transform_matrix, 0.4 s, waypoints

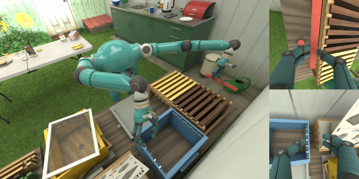R 740 -66 1020, 53 -9 -84, 23 -94 25, 46, tips 0 -32 145, 12 31 146, -12 31 146. L 477 614 914, 10 -36 -93, 21 -90 37, 11, tips 0 13 144, 12 -15 146, -12 -15 146. Base. Camera 933 -159 1528, -68 21 -70, 37 93 -8
right matrix: 0.816 0.230 0.529 0.740 0.324 -0.942 -0.090 -0.066 0.478 0.246 -0.844 1.020; gripper: 0.046; thumb: 0.000 -0.032 0.145; index: 0.012 0.031 0.146; middle: -0.012 0.031 0.146
left matrix: 0.972 0.214 0.099 0.477 0.235 -0.903 -0.360 0.614 0.013 0.373 -0.928 0.914; gripper: 0.011; thumb: 0.000 0.013 0.144; index: 0.012 -0.015 0.146; middle: -0.012 -0.015 0.146
base: 0.000 0.000 0.000

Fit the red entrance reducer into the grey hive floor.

right matrix: 0.816 0.230 0.529 0.740 0.324 -0.942 -0.090 -0.066 0.478 0.245 -0.844 1.020; thumb: 0.000 -0.032 0.146; index: 0.012 0.030 0.147; middle: -0.012 0.030 0.147
left matrix: 0.973 0.209 0.101 0.531 0.232 -0.901 -0.367 0.472 0.015 0.380 -0.925 0.919; gripper: 0.000; thumb: 0.000 -0.015 0.127; index: 0.012 0.009 0.134; middle: -0.012 0.008 0.135
